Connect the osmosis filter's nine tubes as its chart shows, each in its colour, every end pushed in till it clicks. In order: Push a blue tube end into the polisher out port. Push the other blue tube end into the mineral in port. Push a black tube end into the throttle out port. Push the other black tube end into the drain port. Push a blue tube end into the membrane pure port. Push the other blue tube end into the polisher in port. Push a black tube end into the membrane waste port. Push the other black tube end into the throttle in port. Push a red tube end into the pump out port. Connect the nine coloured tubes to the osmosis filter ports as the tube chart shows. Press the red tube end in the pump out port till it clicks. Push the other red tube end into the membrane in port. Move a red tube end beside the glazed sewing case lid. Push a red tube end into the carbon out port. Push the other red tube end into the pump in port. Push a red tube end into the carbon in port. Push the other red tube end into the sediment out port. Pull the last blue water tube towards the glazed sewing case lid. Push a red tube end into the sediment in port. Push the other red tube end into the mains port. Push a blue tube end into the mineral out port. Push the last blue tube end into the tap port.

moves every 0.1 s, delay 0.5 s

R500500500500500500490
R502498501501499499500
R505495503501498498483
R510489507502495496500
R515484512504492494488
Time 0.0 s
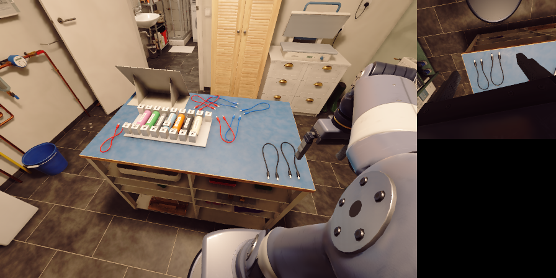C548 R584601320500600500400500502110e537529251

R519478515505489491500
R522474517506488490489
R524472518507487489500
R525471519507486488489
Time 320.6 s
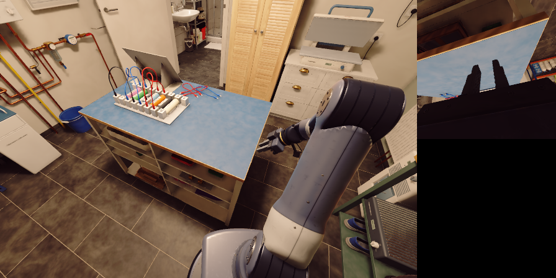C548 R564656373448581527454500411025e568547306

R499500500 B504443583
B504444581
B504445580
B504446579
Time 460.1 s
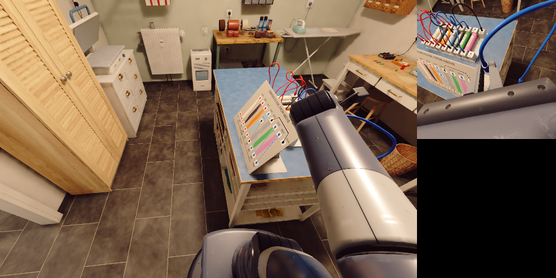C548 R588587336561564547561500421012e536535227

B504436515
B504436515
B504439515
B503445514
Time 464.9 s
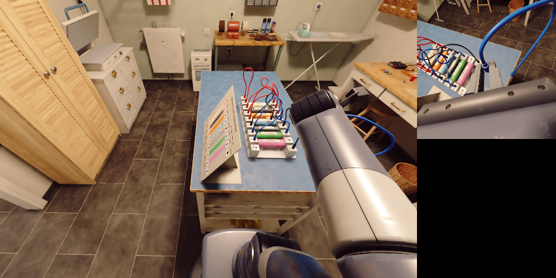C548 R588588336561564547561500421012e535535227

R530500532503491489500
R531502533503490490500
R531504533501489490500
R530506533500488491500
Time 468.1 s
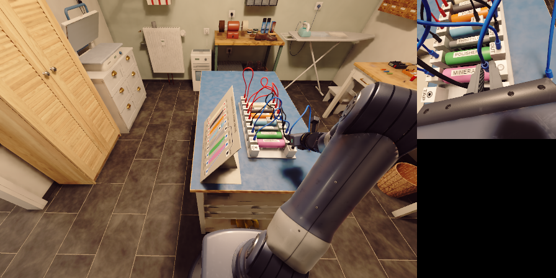C548 R601648387490564577599500514012e574545299

hold
hold
hold
hold
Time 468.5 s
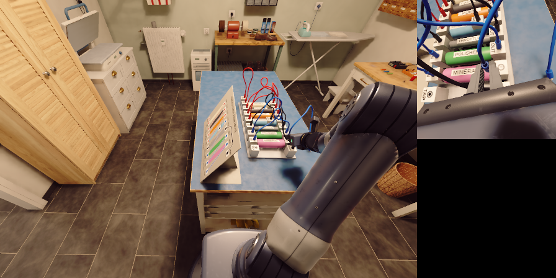C548 R601648387490564577599500514012e574545299

R504500502
R509501504
R514503506
R515506507
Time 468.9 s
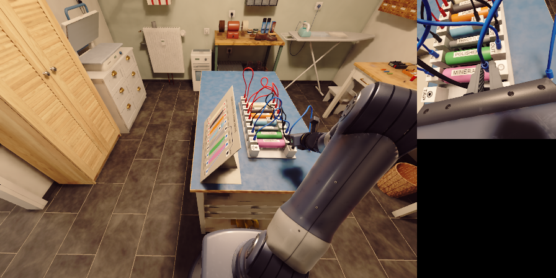C548 R601648387490564577599500514012e574545299

R511506505
R505505502
R502503500
hold
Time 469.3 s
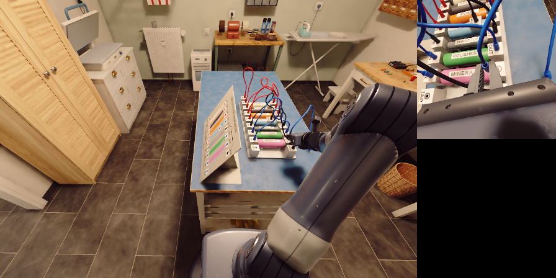C548 R603649388490564577599500514012e576546300

hold
hold
R501501500
R502503500
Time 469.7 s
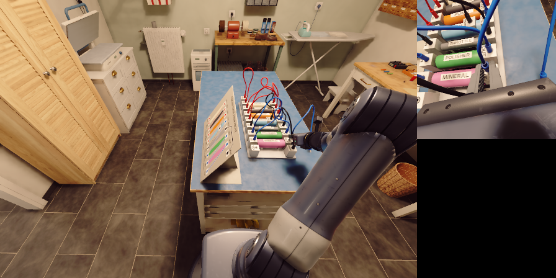C548 R607651390489564576599500514012e578549302

R503505500501500499500
R502506500
R501506499
R500506499
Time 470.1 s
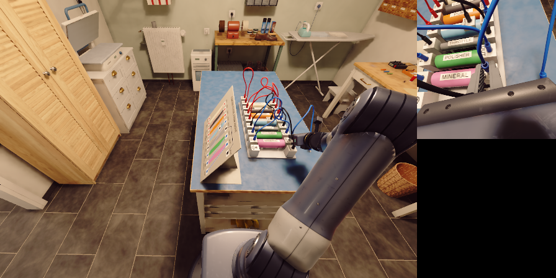C548 R607651390490564576599500514012e579549302

R501508499
R501509499
R501510499
R501510499
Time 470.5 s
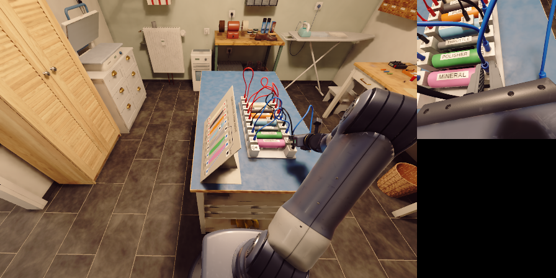C548 R607653390490563577599499514012e580550303

R501512499
R501514500
R501516500
R501499500500500500500
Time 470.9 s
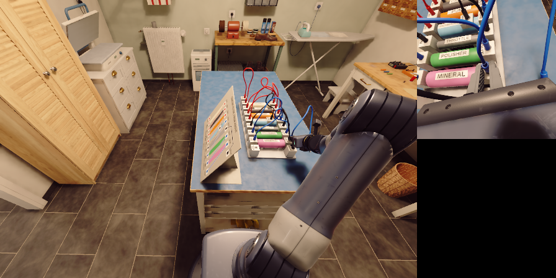C548 R607655390490563577599499513012e581551304

hold
hold
hold
hold
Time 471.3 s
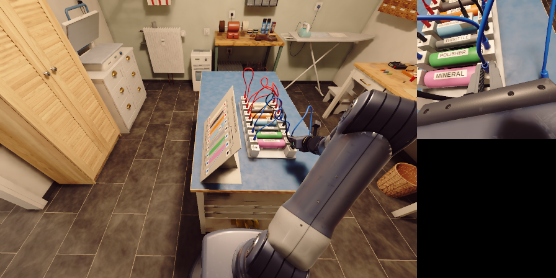C548 R608656391490562578599499513012e581552305

hold
R501499500501499500512
hold
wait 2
R500501499
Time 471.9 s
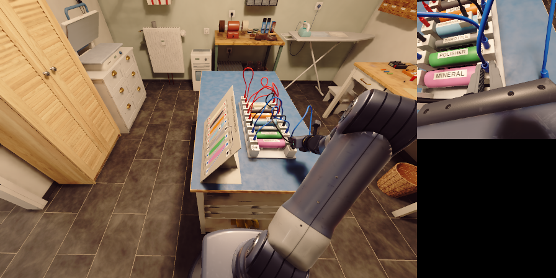C548 R607656390490563577599500513012e581551304

R500499496
R500496492
R501490486
R501486481
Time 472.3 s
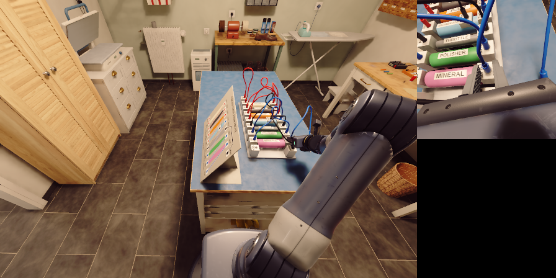C548 R608655390490563577599500514024e581551304

R501483475
R502483472
R503487468
R503491467
